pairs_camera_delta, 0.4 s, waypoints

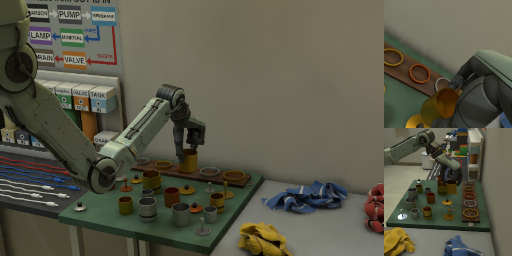R -14 82 1924, 2 94 35, 50 -31 81, 35, tips 20 19 148, 19 92 150, 8 54 76, -14 52 67. Base. Camera 895, -4 -93 -36

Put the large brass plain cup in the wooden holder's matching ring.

position x=+125 y=-4 z=+39 rotation rx=+0.3 ry=+0.7 rz=-0.4 grip=-15 thumb thumb_x=+1 thumb_y=+14 thumb_z=-2 index index_x=+2 index_y=-14 index_z=-2 middle middle_x=+0 middle_y=+0 middle_z=+0 ring ring_x=+0 ring_y=-1 ring_z=+0 | base forward=+0 left=+0 turn_left=+0.0
